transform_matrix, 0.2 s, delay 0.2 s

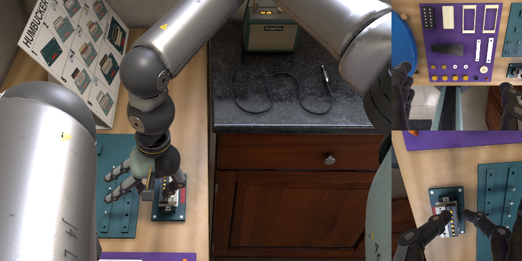R 435 -299 63, 3 0 -100, 100 9 3, 14, tips 0 -17 145, 23 96 135, 0 15 146, -23 103 129. L 485 -28 257, 0 0 -100, 0 -100 0, 126, tips 0 76 145, 23 -74 147, 0 -74 147, -23 -74 147. Base. Camera 311 150 769, 7 -66 -75, -100 -10 0
right matrix: -0.092 0.995 0.026 0.435 0.996 0.092 0.004 -0.299 0.001 0.026 -1.000 0.063; gripper: 0.014; thumb: 0.000 -0.017 0.145; index: 0.023 0.096 0.135; middle: 0.000 0.015 0.146; ring: -0.023 0.103 0.129
left matrix: 1.000 0.000 -0.001 0.485 0.000 -1.000 0.002 -0.028 -0.001 -0.002 -1.000 0.257; gripper: 0.126; thumb: 0.000 0.076 0.145; index: 0.023 -0.074 0.147; middle: 0.000 -0.074 0.147; ring: -0.023 -0.074 0.147
base: 0.000 0.000 0.000

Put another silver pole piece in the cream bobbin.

right matrix: -0.087 0.995 0.039 0.513 0.996 0.087 0.002 -0.276 -0.001 0.039 -0.999 0.059; thumb: 0.000 -0.018 0.145; index: 0.023 0.100 0.132; middle: 0.000 0.015 0.147; ring: -0.023 0.102 0.129
left matrix: 1.000 0.000 -0.001 0.485 0.000 -1.000 0.001 -0.027 -0.001 -0.001 -1.000 0.256
